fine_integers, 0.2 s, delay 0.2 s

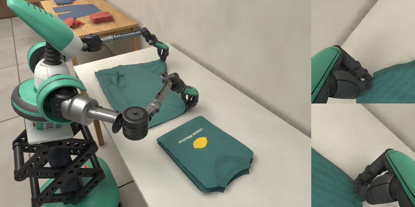R 660 -227 35, 6 -1 -100, 100 -1 6, 0, tips 16 39 125, 23 51 126, 7 49 126, -13 47 121, -27 49 109. L 774 244 58, 3 1 -100, -95 32 -2, 0, tips 15 -41 125, 22 -53 126, 2 -48 124, -12 -47 121, -28 -49 109. Base. Camera 62 -1044 793, 36 72 -60, 88 -47 -4
65987,-22724,3473,21942,21824,606,0,1640,3861,12488,2257,5059,12577,674,4859,12578,-1271,4681,12118,-2720,4930,10901,77407,24351,5836,-18098,25328,-155,0,1481,-4082,12498,2195,-5308,12649,217,-4780,12423,-1216,-4660,12139,-2779,-4935,10916,0,0,0

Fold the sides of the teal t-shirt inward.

65165,-22741,5338,21787,21646,924,0,1974,7563,10578,1804,2796,11485,488,3733,11928,-1268,4667,12110,-2705,4974,10900,75518,24304,9927,-17941,25081,-550,0,1979,-7803,10485,1853,-2896,11514,450,-4014,11996,-1218,-4672,12147,-2779,-4984,10911,-1,0,1
